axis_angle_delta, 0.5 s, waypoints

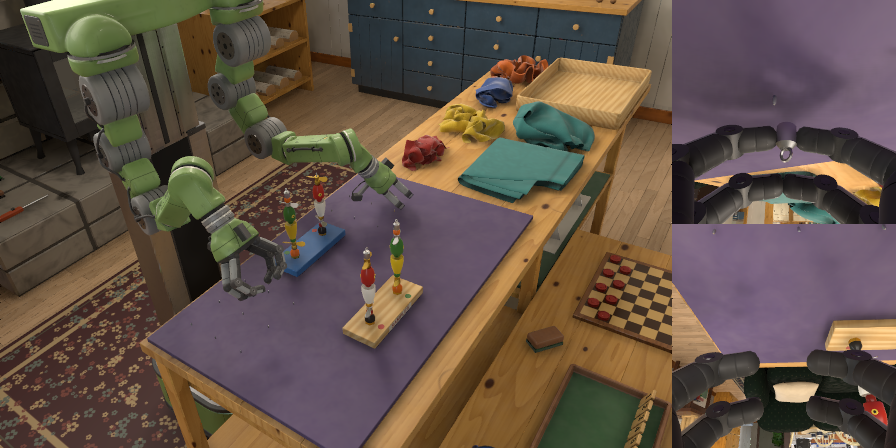R 532 -271 955, 62 0 -78, 0 100 0, 30, tips 18 -23 131, 18 23 131, -18 23 131, -18 -23 131. L 502 297 843, 32 54 -78, -86 51 0, 10, tips 19 14 130, 18 -12 131, -18 -7 130, -18 7 130. Base. Camera 1180 -847 1679, -52 64 -57, 81 59 -7

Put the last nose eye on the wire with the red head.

right position: 0.0 0.0 0.0; gripper: 3.0; thumb: 0.0 0.0 0.0; index: 0.0 0.0 0.0; middle: 0.0 0.0 0.0; ring: 0.0 0.0 0.0
left position: -3.7 -9.5 12.4; rotation: 0.00 0.00 -1.00 31.8; gripper: 0.6; thumb: 0.0 -0.2 -0.1; index: 0.0 0.2 -0.1; middle: 0.0 0.1 -0.1; ring: 0.0 -0.2 -0.1
base: 0.0 0.0 0.0
